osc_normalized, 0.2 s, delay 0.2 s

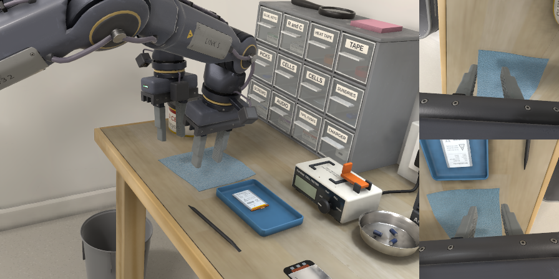R 624 -95 824, -2 15 -99, -99 -11 0, 38. L 608 30 825, 2 -14 -99, 99 15 0, 38. Camera 199 -772 1234, 48 77 -42, 86 -50 9

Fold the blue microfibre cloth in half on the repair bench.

[0.000, 0.004, -0.003, -0.003, 0.007, 0.014, 0.31, -0.001, 0.002, -0.001, 0.001, 0.002, -0.003, 0.32]
